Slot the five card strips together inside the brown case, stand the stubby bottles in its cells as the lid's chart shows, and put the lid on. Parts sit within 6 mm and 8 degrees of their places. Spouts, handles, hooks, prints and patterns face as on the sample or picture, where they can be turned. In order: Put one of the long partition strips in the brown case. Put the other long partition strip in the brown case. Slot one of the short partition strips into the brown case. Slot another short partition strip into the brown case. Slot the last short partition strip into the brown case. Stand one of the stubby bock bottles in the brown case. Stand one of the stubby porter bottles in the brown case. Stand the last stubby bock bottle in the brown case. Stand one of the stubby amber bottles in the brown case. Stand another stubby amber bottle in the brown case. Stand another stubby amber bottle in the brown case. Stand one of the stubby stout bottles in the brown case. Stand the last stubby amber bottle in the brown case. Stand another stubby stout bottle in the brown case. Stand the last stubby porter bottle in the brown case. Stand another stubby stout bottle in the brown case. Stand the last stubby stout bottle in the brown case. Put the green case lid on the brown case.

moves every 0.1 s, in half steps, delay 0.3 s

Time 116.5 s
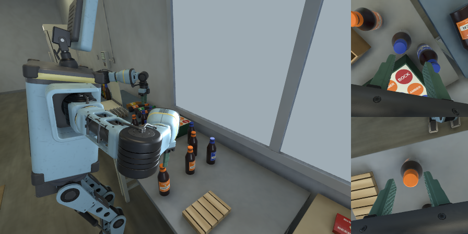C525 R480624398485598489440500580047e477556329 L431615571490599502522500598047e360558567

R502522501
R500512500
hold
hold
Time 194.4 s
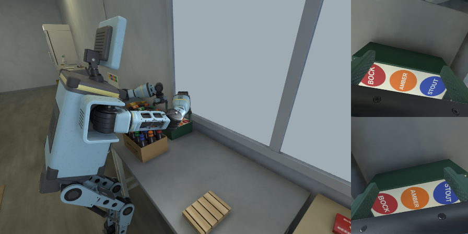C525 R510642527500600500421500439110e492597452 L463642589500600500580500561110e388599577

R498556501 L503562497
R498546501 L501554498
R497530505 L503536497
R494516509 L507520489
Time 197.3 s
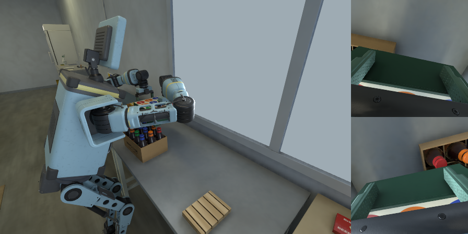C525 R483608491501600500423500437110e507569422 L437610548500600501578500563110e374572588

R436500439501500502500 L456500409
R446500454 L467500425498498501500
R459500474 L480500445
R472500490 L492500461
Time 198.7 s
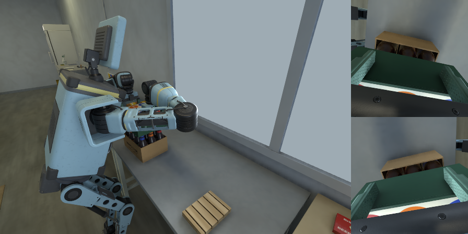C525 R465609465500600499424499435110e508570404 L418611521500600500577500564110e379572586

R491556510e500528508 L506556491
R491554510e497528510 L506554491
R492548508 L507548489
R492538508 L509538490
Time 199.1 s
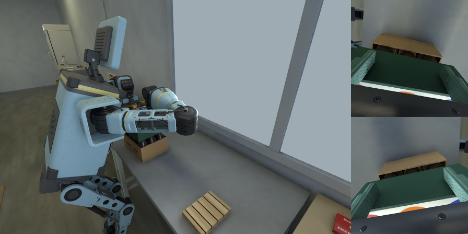C525 R464618465500600499424500436110e508575403 L417620521500600500577500564110e378576586

R492532508 L508532492
R491528510 L508528492
R491528510 L506526491
R491524510 L507522489
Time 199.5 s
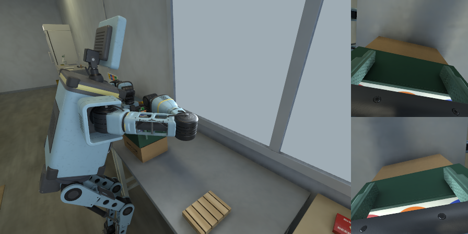C525 R464628465500600499423500436110e508580402 L417630521500600500577500564110e377582586

R491518510 L509518490
R491510510 L509510490
hold
hold
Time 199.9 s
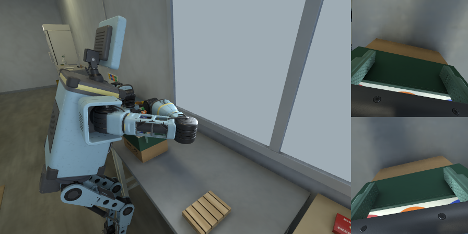C525 R464634465500600499423500436110e507584402 L417636521500600500577500564110e376586586

R498502501 L502502499
R503498495 L497498505
R507486489 L491486510500498500500
R509468490 L491468512
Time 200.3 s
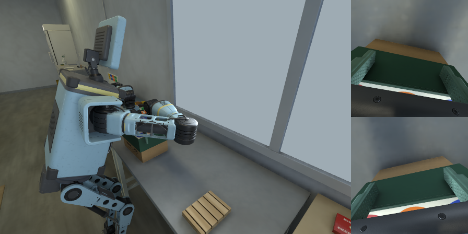C525 R464635465500600499423500436110e507585402 L417637521500600500577500564110e375587586

R506442493 L494442509
R503422497 L497422503
R502418499 L498416499
R500424500e501452511 L498424499
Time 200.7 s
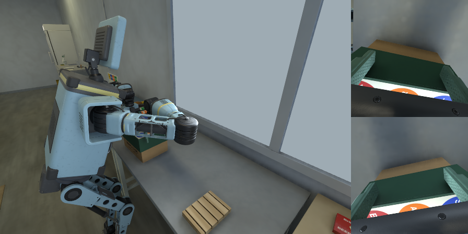C525 R466631464500600500423500436110e507583399 L415633523500600499577500564110e373585587

R499442502e502462507 L500444500
R500464500e500476506 L500464500e502470499
R500484500 L500484500
hold
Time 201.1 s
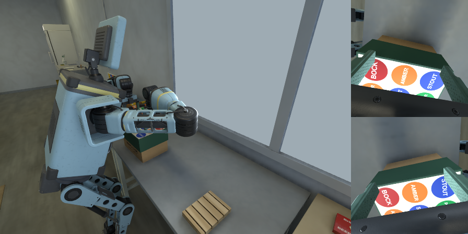C525 R466614463501600500424501435110e508573400 L415616523501600500576500565110e374575588

hold
hold
hold
hold
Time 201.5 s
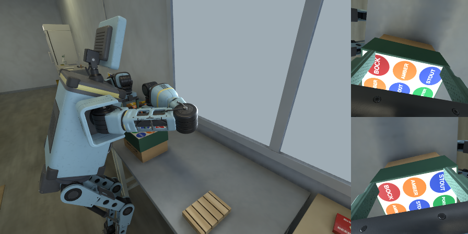C525 R466610463501600500424501436110e508570400 L415612523500600500576500565110e375571588

hold
hold
hold
hold
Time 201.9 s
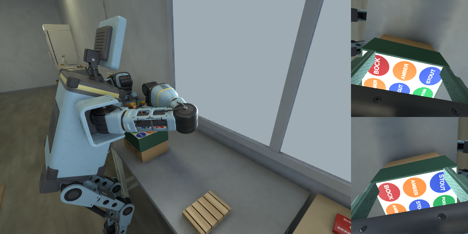C525 R466611463501600500424501436110e508570400 L415612523500600500576500565110e375571588

hold
hold
hold
hold
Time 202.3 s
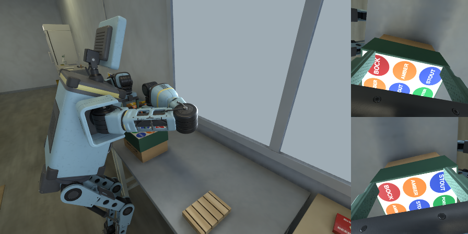C525 R466611463501600500424501436110e508570400 L415613523500600500576500565110e375571588

done
